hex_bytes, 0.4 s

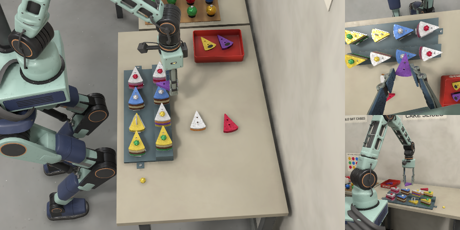R -26 1246 999, 1 100 0, -22 0 98, 47. Base. Camera 1365, -1 82 57, 100 2 0

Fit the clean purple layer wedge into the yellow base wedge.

AA768C7FB7EA7F7ECDB09800800800
